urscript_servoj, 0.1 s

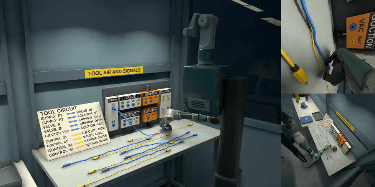R joints 4 36 -11 85 -9 -58 13, 499 -464 6, -10 -62 -78, 99 -9 -5, 9, tips 17 30 107, 18 64 108, 6 43 74, -10 40 66, -22 39 59. Torso joints 852. Base. Camera -340 1050 661, 58 -79 -21, -81 -59 1
servoj([0.0612, 0.6272, -0.1845, 1.4854, -0.1624, -1.0046, 0.2244])
rq_move(232)
set_thumb([0.017, 0.030, 0.107])
set_index([0.018, 0.064, 0.108])
set_middle([0.006, 0.043, 0.074])
set_ring([-0.010, 0.040, 0.066])
set_little([-0.022, 0.039, 0.059])
set_torso([0.852])
set_base([0.000, 0.000, 0.0000])

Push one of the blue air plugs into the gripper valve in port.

servoj([0.0644, 0.6192, -0.1882, 1.4667, -0.1716, -0.9893, 0.2298])
rq_move(231)
set_index([0.017, 0.064, 0.108])
set_little([-0.021, 0.039, 0.059])
set_base([0.000, 0.000, -0.0002])
